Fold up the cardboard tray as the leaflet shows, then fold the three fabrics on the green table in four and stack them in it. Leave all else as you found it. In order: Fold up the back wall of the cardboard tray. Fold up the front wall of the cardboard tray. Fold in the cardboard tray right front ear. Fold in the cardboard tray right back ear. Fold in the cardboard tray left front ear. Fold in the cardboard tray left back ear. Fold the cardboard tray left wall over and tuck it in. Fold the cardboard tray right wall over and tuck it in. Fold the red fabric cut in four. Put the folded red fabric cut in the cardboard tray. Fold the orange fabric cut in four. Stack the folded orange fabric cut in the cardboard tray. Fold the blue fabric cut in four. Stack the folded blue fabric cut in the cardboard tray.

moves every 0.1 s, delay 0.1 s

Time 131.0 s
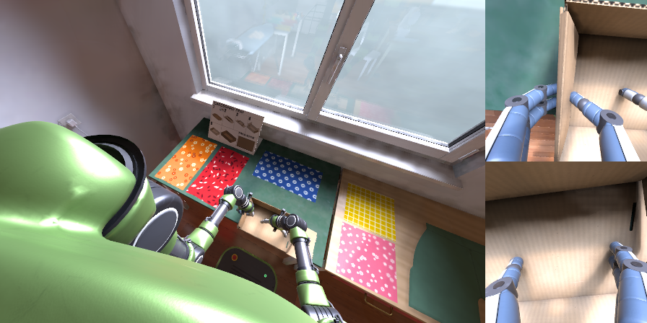C556 R547750301501600500589499455126t500425645i512573647m488573647e556659215 L506745321500600500589500455013t500513647i512483647m488483647e453658257

Lm500519492
Ri500501500 Lt500479490i500517493m500517493
Ri500501500m500500501 Li500515494m500515494
hold
hold
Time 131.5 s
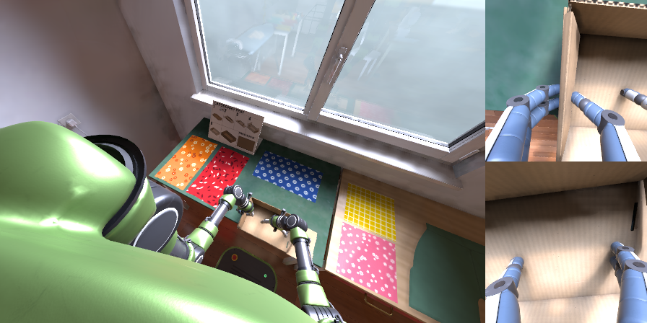C556 R547750301500600501589500454126t500425646i512574647m488574646e557659214 L506745321500600500589500455012t500515647i512485646m488486646e454658257

hold
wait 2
R500493496501500503500
R496479495503500506500
R486467492505500511500
R475461491507500515500t500498499
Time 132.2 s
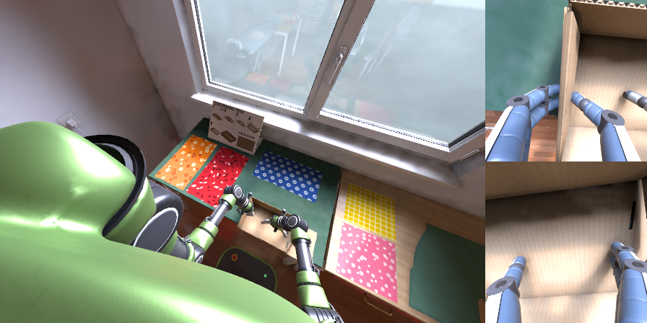C556 R546746300497600502589504455126t500430648i512574647m488574647e556659210 L506744321500600500589500455012t500514647i512485646m488485646e453658257

R468469491507500515500t500495498
R466478495507500513500
R466486498506500511500i500499500m500500499
R465490501505500510500t500498499
R460494506504500509500
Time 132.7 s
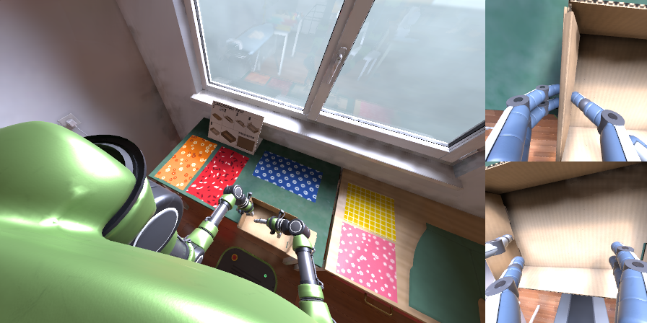C556 R533736298478597511586524456126t500426646i512574647m488573647e556658203 L506744321500600500589500455012t500514647i512485646m488485646e453658257

R455499511504500508500m500501500
R458505513503500506500
R467508512
R480508508
hold
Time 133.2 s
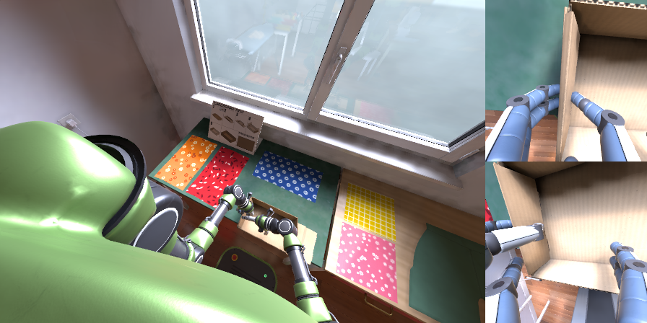C556 R516737303470594515584534457126t500425645i512573647m488574647e557658207 L506744321500600500589500455012t500514647i512485646m488485646e453658257

R497501500
hold
hold
hold
hold
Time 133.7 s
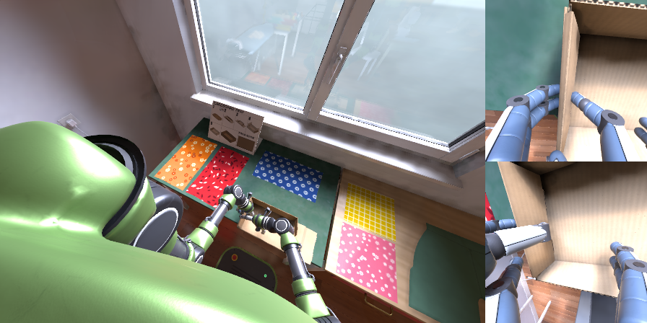C556 R516737303470594515584534457126t500425645i512573647m488574647e557659208 L506745321500600500589500455012t500514647i512485646m488485646e453658257

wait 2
R502503499
R503506499
R503508499
R502507499
R501507499
R501506499
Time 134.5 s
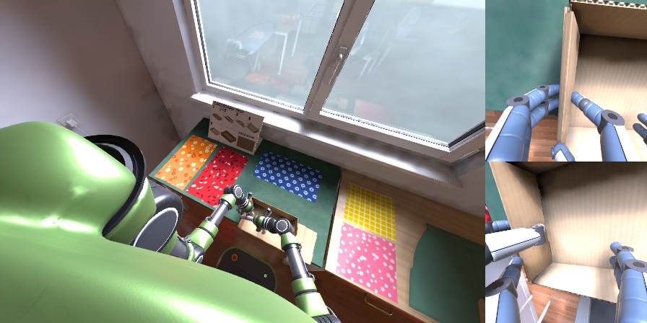C556 R516740303469594515584534457126t500424645i512573647m488574647e557659209 L506745321500600500589500455012t500514647i512485646m488485646e453658257

R500507499t500502501
R500508499
R500507499t500504502
Rt500506503
Rt500508503
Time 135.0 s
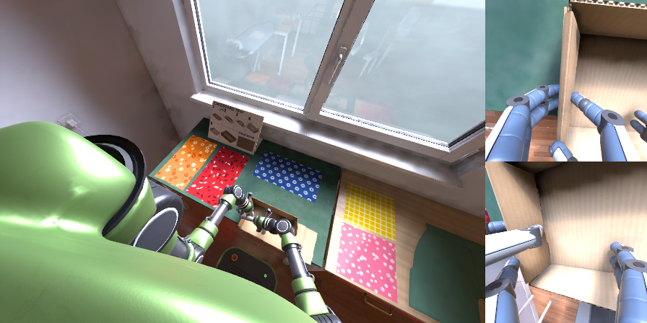C556 R517741303468593516583536458126t500420643i512573647m488574647e557659209 L506745321500600500589500455012t500514647i512485646m488485647e453658257

Rt500509504
Rt500510504
Rt500511505
Rt500512505 Lt500509500i500501500m500497500
Rt500512505 Lt500513499m500495500
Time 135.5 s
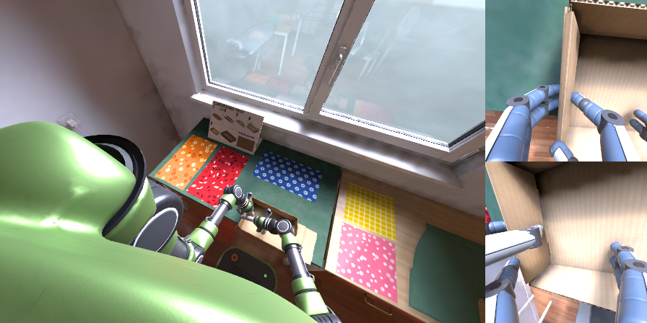C556 R517741304467593517583537458126t500421644i512573647m488574647e557659209 L506745321500600500589500455012t500514647i512485646m488485647e453658257

Rt500513505 Lt500514499m500494500
Lt500512498
Rt500514505 Lt500504499i500504498m500501500
Rt500514505 Lt500494501i500505498m500503500
Rt500514505
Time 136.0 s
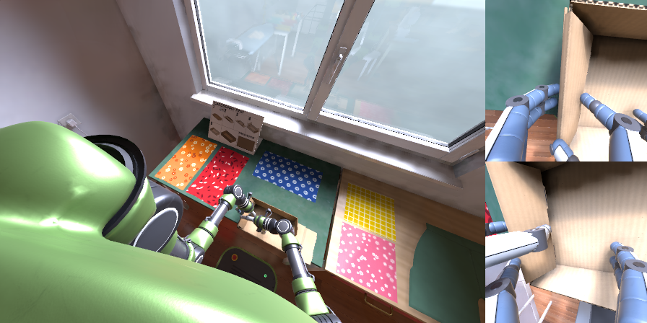C556 R517741304467593517583537458126t500423644i512573647m488574647e557659209 L506744321500600500589500455031t500530645i512484647m488480647e453658257

Rt500514505
hold
Rt500514506
Rt500515506
hold
